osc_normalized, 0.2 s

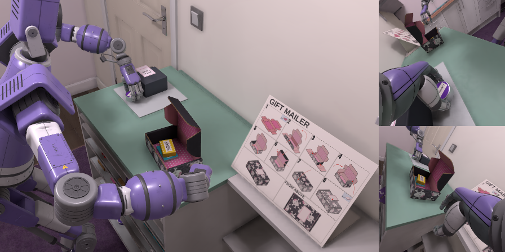R 464 -382 908, 11 17 -98, 52 83 20, 46, tips 15 16 124, 21 78 125, 4 77 126, -13 77 122. L 421 295 829, 0 0 -100, -24 97 0, 45, tips 15 -16 124, 21 -77 125, 4 -76 125, -13 -71 121. Base. Camera 152 -1115 1817, 28 72 -64, 93 -36 1

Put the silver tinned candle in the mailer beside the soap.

[0.000, 0.000, 0.000, 0.000, 0.000, 0.000, 0.04, 0.000, 0.000, 0.000, 0.000, 0.000, 0.000, 0.000, 0.000, 0.000, 0.000, 0.000, 0.000, 0.000, 0.002, 0.111, 0.000, 0.000, 0.000, 0.38, 0.000, 0.000, 0.000, 0.001, 0.015, -0.001, 0.006, 0.018, -0.002, 0.000, 0.000, 0.000, 0.000, 0.000, 0.000]
